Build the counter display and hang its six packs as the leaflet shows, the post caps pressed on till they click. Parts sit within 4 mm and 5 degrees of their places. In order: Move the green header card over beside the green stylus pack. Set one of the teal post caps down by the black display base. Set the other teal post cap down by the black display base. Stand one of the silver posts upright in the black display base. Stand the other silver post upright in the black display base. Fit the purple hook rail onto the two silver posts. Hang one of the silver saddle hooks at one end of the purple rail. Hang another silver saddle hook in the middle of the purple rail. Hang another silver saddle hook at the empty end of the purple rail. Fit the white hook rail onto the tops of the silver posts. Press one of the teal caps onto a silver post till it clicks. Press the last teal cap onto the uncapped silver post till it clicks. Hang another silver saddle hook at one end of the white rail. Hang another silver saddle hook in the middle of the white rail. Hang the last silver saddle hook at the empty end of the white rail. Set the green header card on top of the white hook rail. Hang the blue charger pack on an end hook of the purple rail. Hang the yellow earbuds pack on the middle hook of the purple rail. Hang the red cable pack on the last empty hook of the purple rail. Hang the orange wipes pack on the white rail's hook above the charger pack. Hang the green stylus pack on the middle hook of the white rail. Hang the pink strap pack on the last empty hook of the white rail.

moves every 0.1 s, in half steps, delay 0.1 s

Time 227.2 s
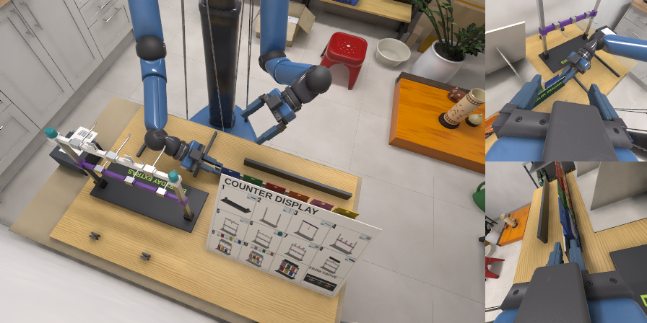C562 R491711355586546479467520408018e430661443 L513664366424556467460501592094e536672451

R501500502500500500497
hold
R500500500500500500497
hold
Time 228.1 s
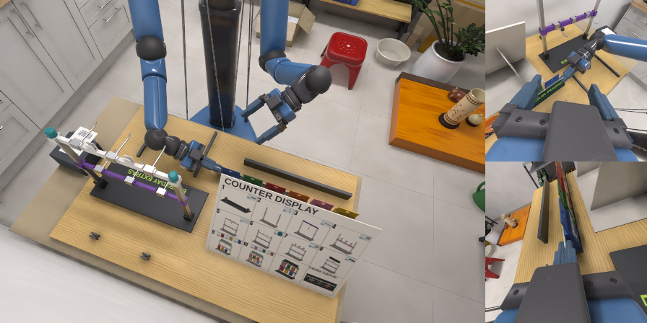C562 R491710355586546479467520408002e430661443 L513664366424556467460501592094e536672451

R494450502499500498504
R480440504
R467432507497500499500
R453424510496502499500
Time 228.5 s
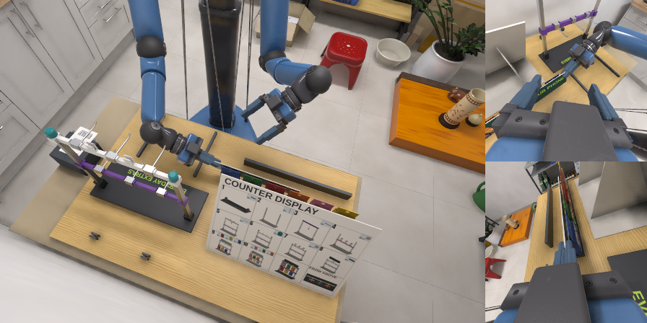C562 R489700355586546479467519408002e429663447 L513664366424556467460501592094e536672451

R440418510494502502500
R436418509496502499500
R435418507496502499500
R434420503
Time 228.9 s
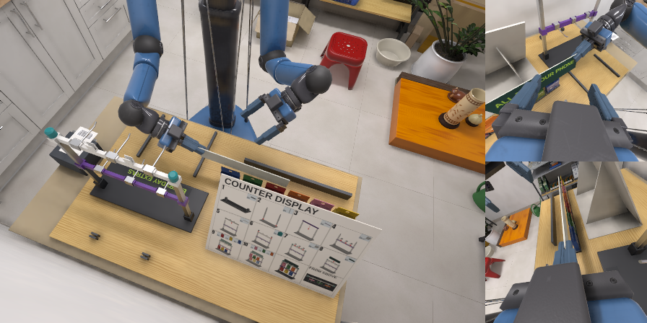C562 R477682357585546475465516408002e424666451 L513664366424556467460501592094e536672451

R432420500498500501500
R430422498497500499500
R430424498497500499500
R434428497498500501500
